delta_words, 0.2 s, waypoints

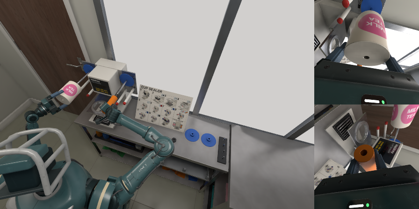R -298 770 613, -47 56 68, -62 -76 20, 37. L -582 764 692, 66 -1 75, 0 -100 -1, 99. Base. Camera 1077, 2 76 64, 100 -3 0

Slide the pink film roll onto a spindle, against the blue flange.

R right 1 up 1 near 1 tipaway 0 close 9 L up 3 near 1 tipaway 1 close 10 B500500500
